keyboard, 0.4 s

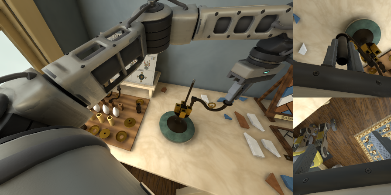R 439 68 -145, 0 100 0, 80 0 -60, 110. L 301 232 250, 0 100 0, -97 0 -24, 19. Base. Head 36 44. Camera 509, 0 69 72, 100 0 0

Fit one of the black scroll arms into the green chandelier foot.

L> f2 x19
